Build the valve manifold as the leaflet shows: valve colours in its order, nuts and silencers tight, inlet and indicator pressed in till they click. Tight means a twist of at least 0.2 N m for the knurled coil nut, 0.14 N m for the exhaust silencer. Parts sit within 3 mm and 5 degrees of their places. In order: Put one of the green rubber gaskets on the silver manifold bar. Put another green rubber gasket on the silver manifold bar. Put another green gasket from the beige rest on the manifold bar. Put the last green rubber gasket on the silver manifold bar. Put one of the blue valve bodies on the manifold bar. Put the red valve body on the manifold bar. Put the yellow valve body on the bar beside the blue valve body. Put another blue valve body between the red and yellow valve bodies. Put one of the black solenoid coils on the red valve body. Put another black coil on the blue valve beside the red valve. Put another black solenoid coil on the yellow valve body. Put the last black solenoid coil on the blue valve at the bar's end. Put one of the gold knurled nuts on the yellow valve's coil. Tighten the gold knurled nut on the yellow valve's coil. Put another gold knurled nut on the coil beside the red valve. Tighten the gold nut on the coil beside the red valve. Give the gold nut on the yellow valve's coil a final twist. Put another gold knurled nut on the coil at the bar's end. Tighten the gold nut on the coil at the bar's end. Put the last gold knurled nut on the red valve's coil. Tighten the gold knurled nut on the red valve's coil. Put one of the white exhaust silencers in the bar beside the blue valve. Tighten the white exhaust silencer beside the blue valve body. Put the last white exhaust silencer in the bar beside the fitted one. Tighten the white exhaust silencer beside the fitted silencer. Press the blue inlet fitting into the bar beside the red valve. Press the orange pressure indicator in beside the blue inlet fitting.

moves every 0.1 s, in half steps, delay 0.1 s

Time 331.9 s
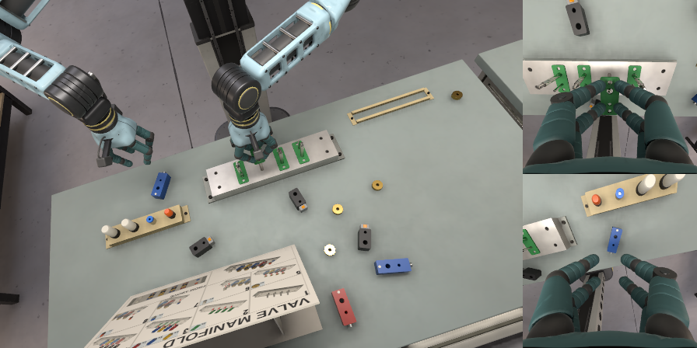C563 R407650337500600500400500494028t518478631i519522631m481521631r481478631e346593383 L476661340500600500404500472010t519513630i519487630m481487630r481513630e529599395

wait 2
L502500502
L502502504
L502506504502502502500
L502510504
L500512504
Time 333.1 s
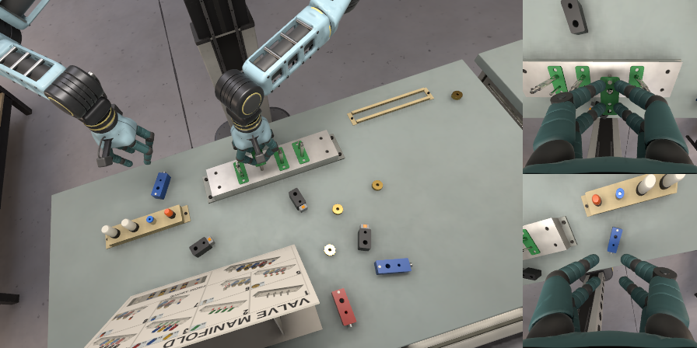C563 R408650337500600500400500494028t518478631i519522631m481521631r481478631e346593383 L476665340499600501404500473010t519513630i519487630m481487630r481513630e528600396

L502514504
L502514504
L502512504
L502512504
L502514504
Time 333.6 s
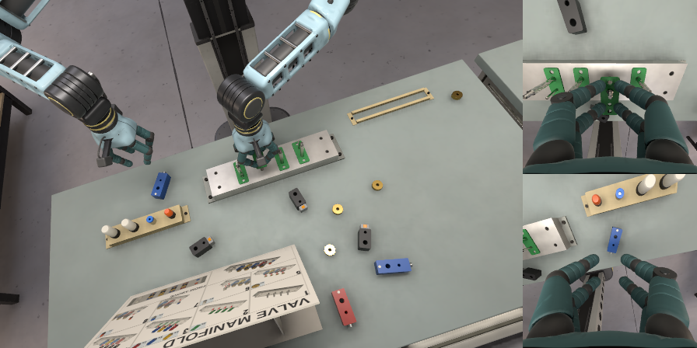C563 R407650337500600500400500494028t518478631i519522631m481521631r481478631e346593383 L476668340499600501404500473010t519513630i519487630m481487630r481513630e528601396

L502514504
L500514504
L500514504
L502514502
L502514502
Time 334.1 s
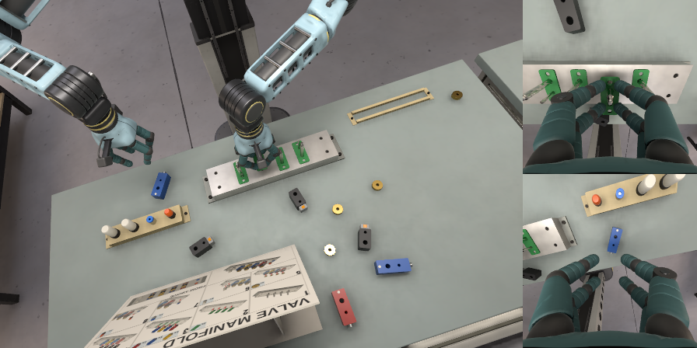C563 R408650337500600500400500494028t518478631i519522631m481521631r481478631e346593383 L476671340499600501404500473010t519513630i519487630m481487630r481513630e527603396

L502514504
L502514504
L502512504
L502514502
L502514502
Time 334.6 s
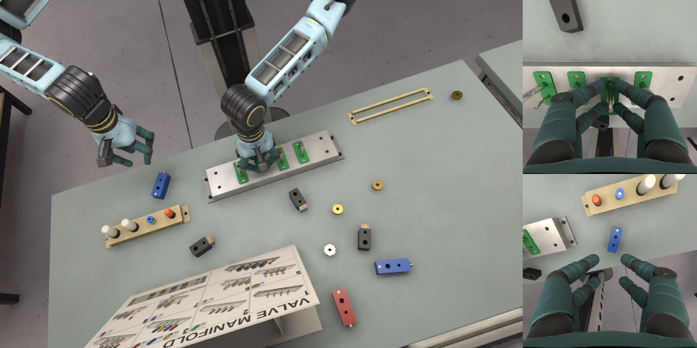C563 R408650337500600500400500494028t518478631i519522631m481521631r481478631e346593383 L476674340499600501404500473010t519513630i519487630m481487630r481513630e526604397

L502514504
L500512504
L502514504
L502514502
L502514502
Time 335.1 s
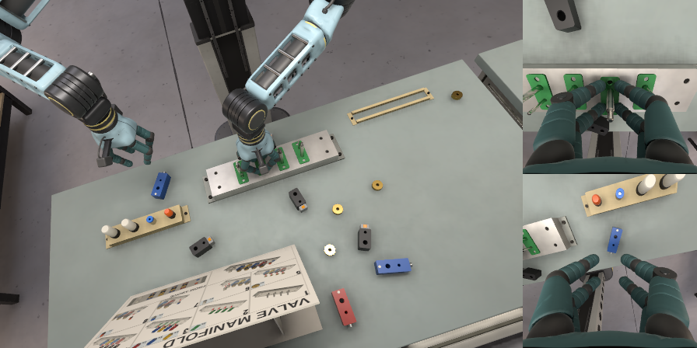C563 R408650337500600500400500494028t518478631i519522631m481521631r481478631e346593383 L476678340499600501404500473010t519513630i519487630m481487630r481513630e525605397

L500512504
L500512504
L502512502
L502510502
L502506504
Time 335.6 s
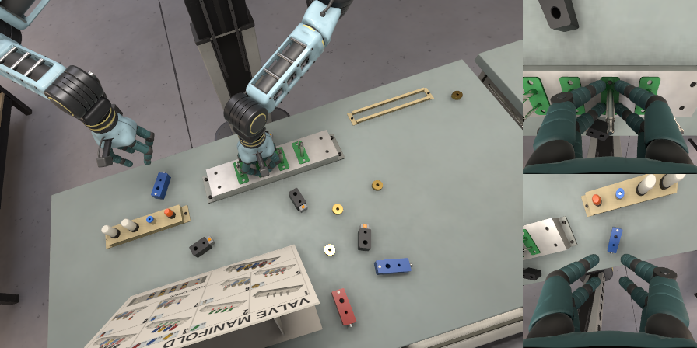C563 R408650337500600500400500494028t518478631i519522631m481521631r481478631e346593383 L476680340499600501404500473010t519513630i519487630m481487630r481513630e524606397

hold
hold
L502500502
hold
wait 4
Rt500491500i500509500m500510500r500491500 L502498504t500497499i500505498m500504498r500495498
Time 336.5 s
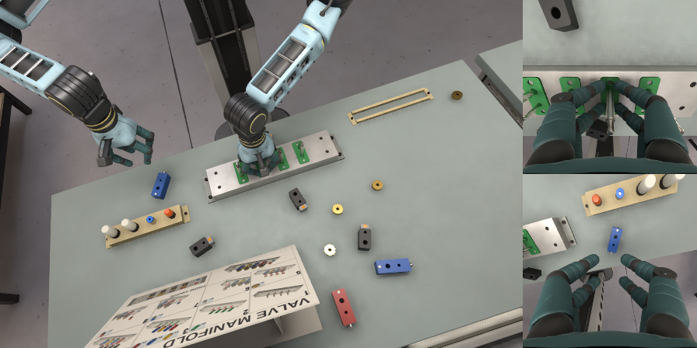C563 R408650337500600500400500494028t518478631i519522631m481521631r481478631e346593383 L476680340499600501404500473010t519513630i519487630m481487630r481513630e523606397

L502494504t500502500i500500499m500500499r500500499
R498514500500504500500 L502482504t500507501i500494501m500494501r500506501
R496536498500510500500t500497500 L500466502t500508501i500491501m500491501r500508501
R492570494500518500500 L500438502r500508501
R488596493500524500500 L502416504t500503500
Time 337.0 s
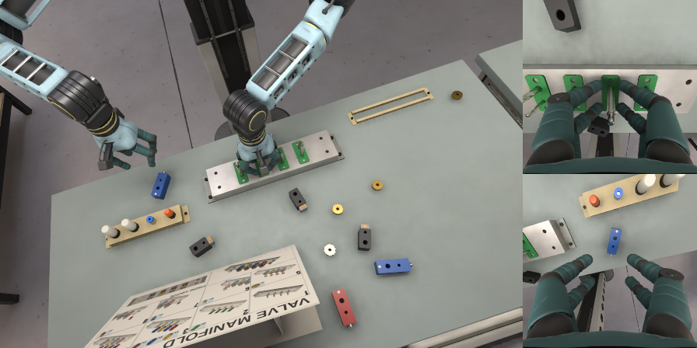C563 R407653336500600500400500497045t518469631i519531631m481531631r481469631e347593383 L476677340499600501404499473023t519520631i519481631m481481631r481519631e525605397

R483614489498528500500 L510404508500498500500r500502500
R483616489498528500500 L523404513
R488598493498524500500 L551422528502494500500
R490570496498518500500 L582446546502490500500
R494538500 L613468563502484500500
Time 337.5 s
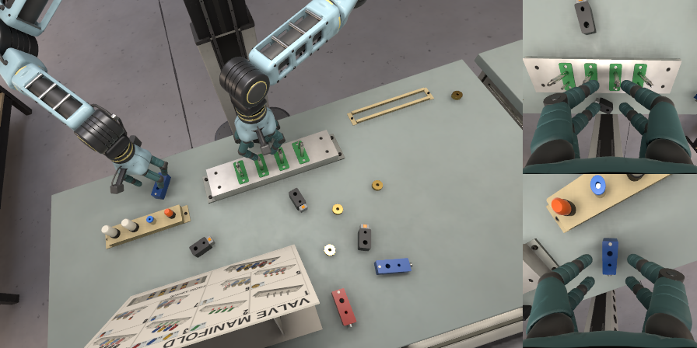C563 R404676333500600501401500516046t518469631i519531631m481531631r481469631e349601383 L481659342499600500404499471028t519522631i519478631m481478631r481522631e533598397

R500516502 L631480572502482500500
L639486576502480498500
L641488576502482498500
L639488576502480500500
L640488578502482500500
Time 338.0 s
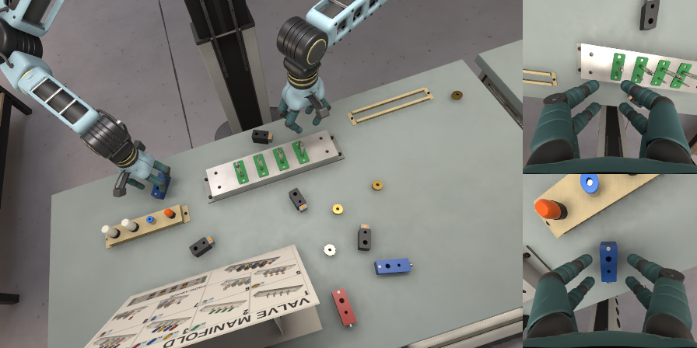C563 R404679333500600500402500519046t518469631i519531631m481531631r481469631e350602384 L508655357499600499409499459028t519522631i519478631m481478631r481522631e558596412

L640488578502480500500
L642488578502482498500
L639488576502482498500
L633488572502482498500
L611490561502484500500
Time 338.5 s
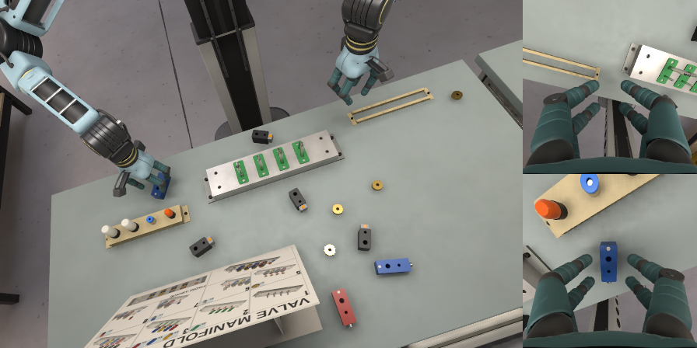C563 R404679333500600500402500519046t518469631i519531631m481531631r481469631e350602384 L538652372500600499415499447028t519522631i519478631m481478631r481522631e575590436

L582492546502488500500
L547496528
L521498513
hold
hold
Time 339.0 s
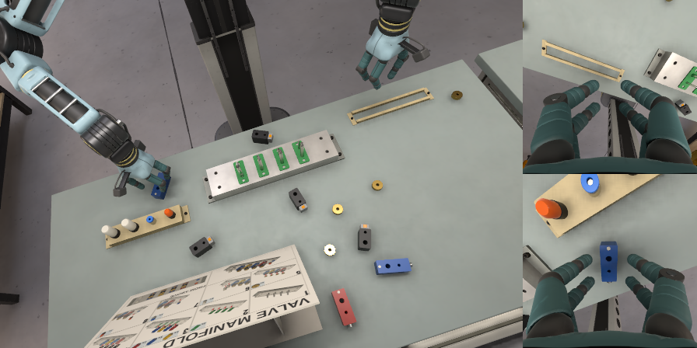C563 R404679333500600500402500519046t518469631i519531631m481531631r481469631e350602384 L551651379499600500419499441028t519522631i519478631m481478631r481522631e579585450

R498500502
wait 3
L498500502
hold
hold
R502512500
R502526498 L498498502
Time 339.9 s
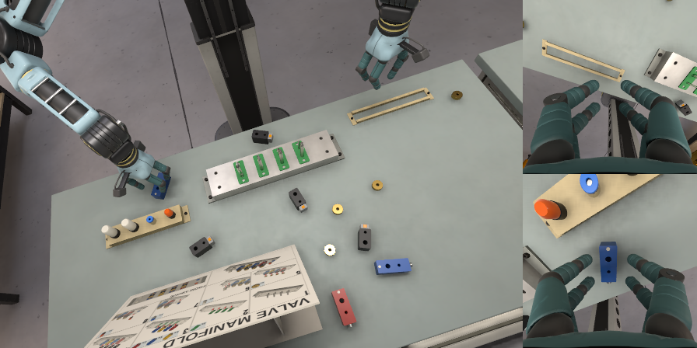C563 R404680333500600500402500519046t518469631i519531631m481531631r481469631e350602384 L551651379500600500419500441028t519522631i519478631m481478631r481522631e579585450

R502538498
R500540500
R500532502
R500520502
hold
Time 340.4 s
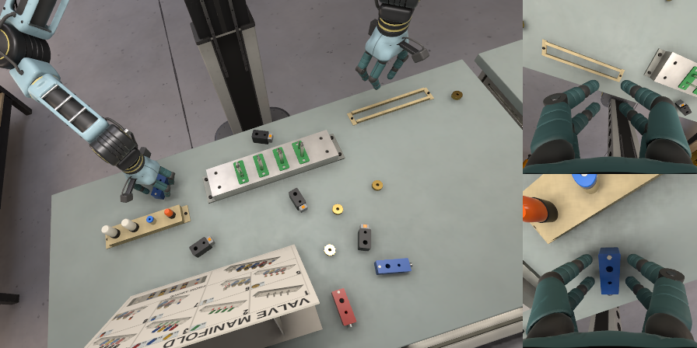C563 R404687333500600500402500519046t518469631i519531631m481531631r481469631e352605383 L551651379500600500419500441028t519522631i519478631m481478631r481522631e579585450

R500502502
hold
hold
Rt500512500i500489500m500488500r500512500
hold
Rt500512500i500488500m500488500r500512500
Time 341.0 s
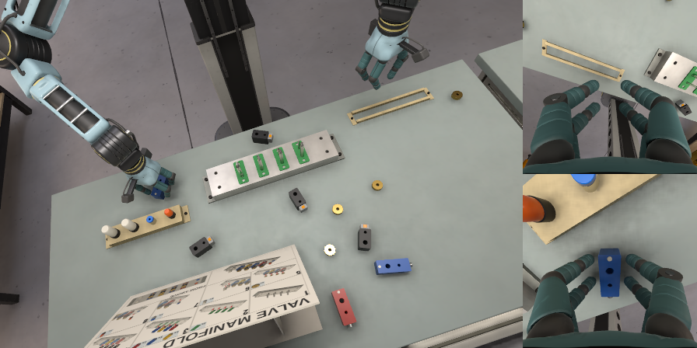C563 R404688333500600500402500519035t518475631i519526631m481526631r481474631e353606383 L551651379500600500419500441028t519522631i519478631m481478631r481522631e579585450

Ri500495500m500495500r500505500
Rt500502500i500499500m500498500r500501500
Rt500505497i500493497m500492497r500508497
Rt500509496i500486495m500486495r500514495
Rt500511496i500483494m500483494r500517494
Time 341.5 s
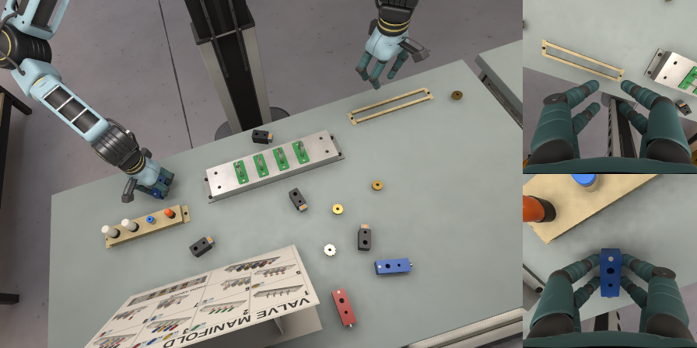C563 R404688333500600500402500519024t518481631i519521631m481520631r481480631e353606383 L551651379500600500419500441028t519522631i519478631m481478631r481522631e579585450

R500494502r500516494
R504486502
R520466503500496500500
R546442504500488500500
R578420507500480500500
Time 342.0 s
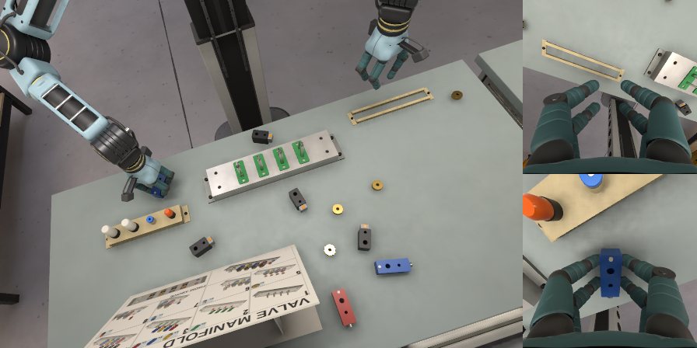C563 R406684333500600500402500517023t518482631i519521631m481520631r481481631e353605383 L551651379500600500419500441028t519522631i519478631m481478631r481522631e579585450

R607408509500474500500
R623402511500472500500
R631400510500470500500
R633406510500468500500
R635416512500468500500
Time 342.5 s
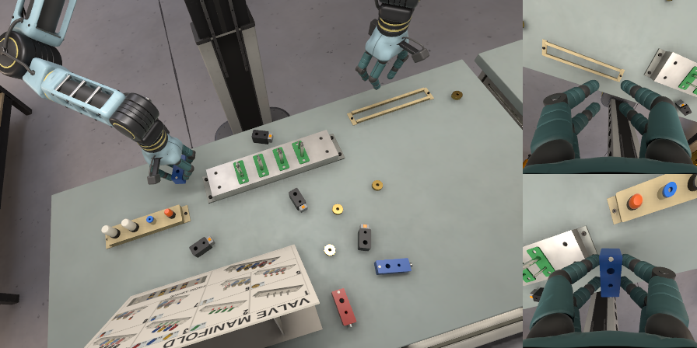C563 R429665334500600499400500498023t518482631i519521631m481520631r481481631e362606375 L551651379500600500419500441028t519522631i519478631m481478631r481522631e579585450

R637440512500468500500
R639472512500470500500
R623502511500474500500
R595518510500480498500
R556518506500488498500
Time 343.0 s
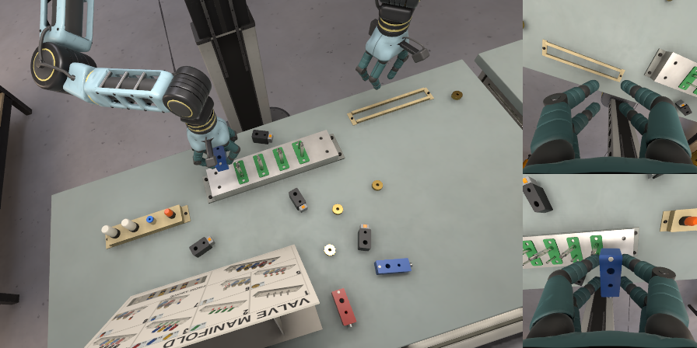C563 R458657336499600500403499476023t518482631i519521631m481520631r481481631e385607365 L551651379500600500419500441028t519522631i519478631m481478631r481522631e579585450

R524512505
hold
R498502502
hold
R498498500
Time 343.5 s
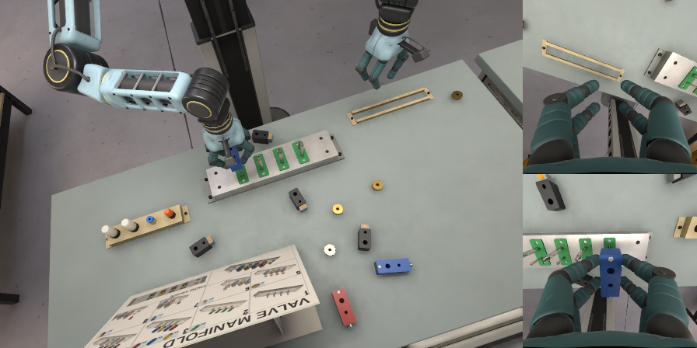C563 R463659336500600500404500473023t518482631i519521631m481520631r481481631e391608364 L551651379500600500419500441028t519522631i519478631m481478631r481522631e579585450

R498500500500498498500
R498504500500496498500
R498510500500494498500
R498512500
R498514502
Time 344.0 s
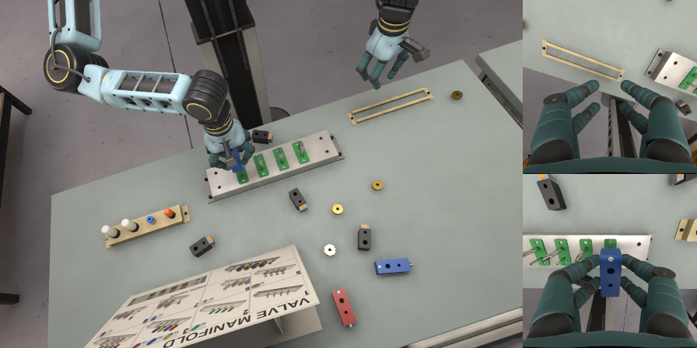C563 R463660336501600500404501470023t518482631i519521631m481520631r481481631e391608364 L551651379500600500419500441028t519522631i519478631m481478631r481522631e579585450

R498512502
R498512502
R498512502
R498514502
R498514502
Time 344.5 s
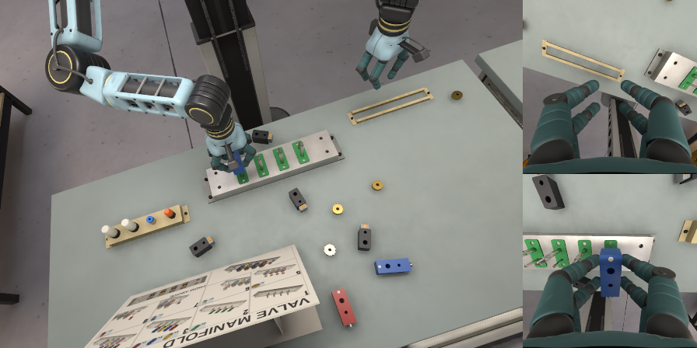C563 R463663336501600500405501470023t518482631i519521631m481520631r481481631e391609365 L551651379500600500419500441028t519522631i519478631m481478631r481522631e579585450

R496512502
R498512502
R498514500
R498516500
R498514500
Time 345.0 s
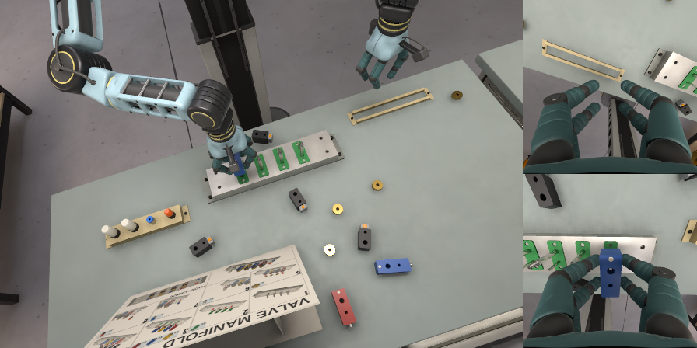C563 R463666336501600500405501470023t518482631i519521631m481520631r481481631e392610365 L551651380500600500419500441028t519522631i519478631m481478631r481522631e579585450

R498514500
R498514500
R498512500
R498512500
R498512500
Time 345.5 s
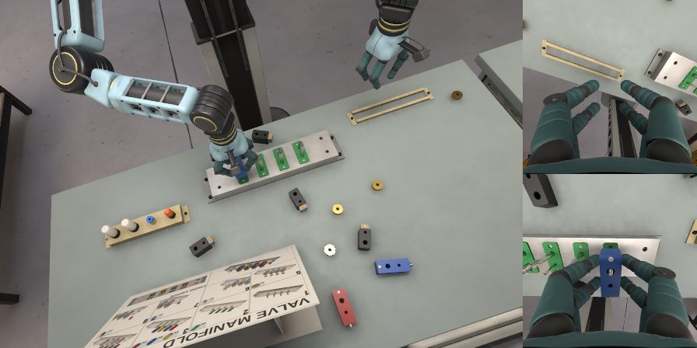C563 R463669336501600500405501470023t518482631i519521631m481520631r481481631e392611366 L551651379500600500419500441028t519522631i519478631m481478631r481522631e579585450

R498514500
R498514500t500509497m500483493
R498514500
R498514500
R498514500
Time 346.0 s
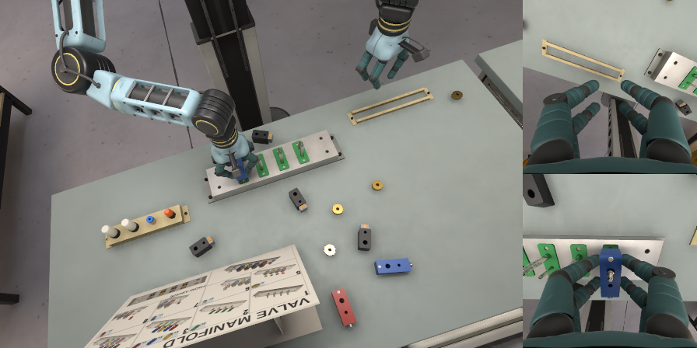C563 R463672336501600500405501470023t518482631i519521631m481520631r481481631e392612366 L551651380500600500419500441028t519522631i519478631m481478631r481522631e579585450

R498514500
R498514500
R498514500
R498514500
R498514500
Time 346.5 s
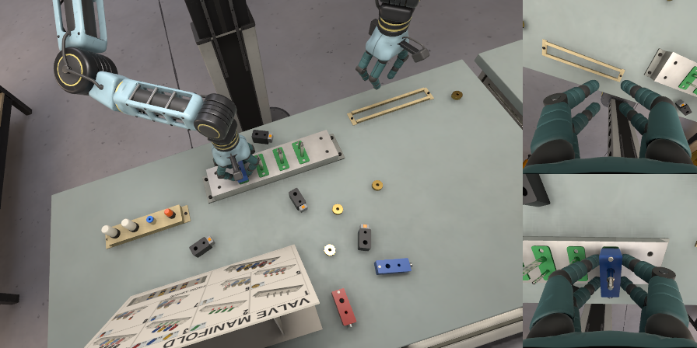C563 R463676336501600500405501470023t518482631i519521631m481520631r481481631e393613367 L551651379500600500419500441028t519522631i519478631m481478631r481522631e579585450

R498514500
R498512500
R498508500
hold
hold
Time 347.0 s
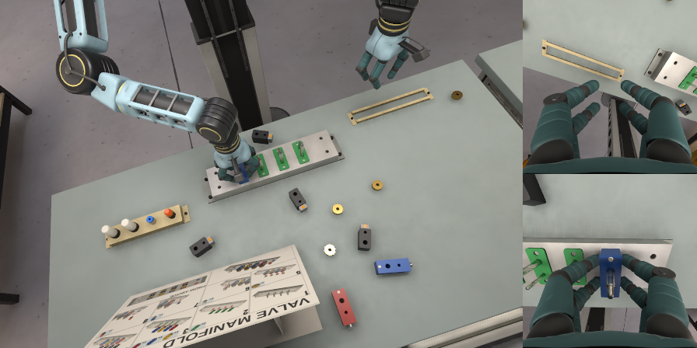C563 R463678336501600500405501470023t518482631i519521631m481520631r481481631e393613367 L551651380500600500419500441028t519522631i519478631m481478631r481522631e579585450

Rt500505498i500491497m500491497r500509497 L498498500t500509500i500491500m500491500r500509500
R498498500t500501500i500499500m500499500r500501500 L496498498500496500500
R498488500t500498500i500502500m500502500r500498500 L486508491500482500500
R498472500t500496500i500504500m500504500r500496500 L473524481500462500500
R498444500t500496500i500504500m500504500r500496500 L452544464500432500500
R494422502 L434558451500404498500
